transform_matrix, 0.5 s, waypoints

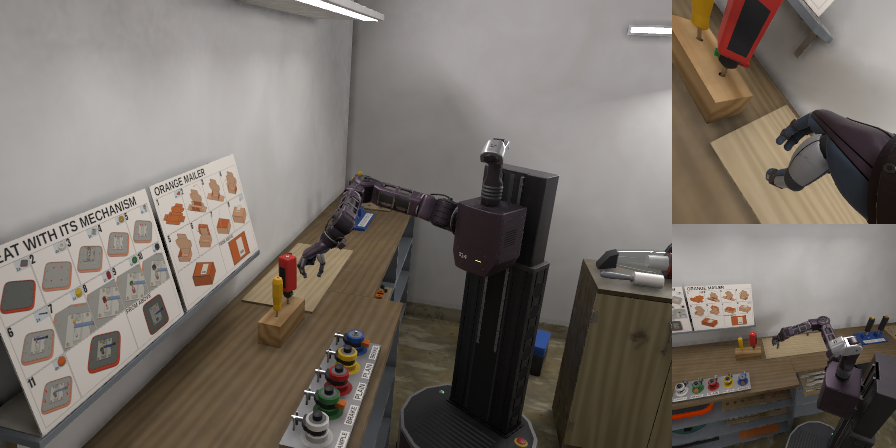R 519 -337 105, 0 0 -100, 80 -59 0, 33, tips 12 16 104, 20 62 106, 5 62 105, -8 34 56, -18 32 50. Base. Camera 1501 921 817, -62 -72 -32, -77 64 4
matrix: 0.594 0.804 0.003 0.519 0.804 -0.594 0.001 -0.337 0.002 0.002 -1.000 0.105; gripper: 0.033; thumb: 0.012 0.016 0.104; index: 0.020 0.062 0.106; middle: 0.005 0.062 0.105; ring: -0.008 0.034 0.056; little: -0.018 0.032 0.050
base: 0.000 0.000 0.000

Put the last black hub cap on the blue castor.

matrix: 0.765 0.644 -0.004 0.435 0.644 -0.765 -0.004 -0.523 -0.006 0.001 -1.000 0.093; thumb: 0.012 0.017 0.104; ring: -0.008 0.034 0.055
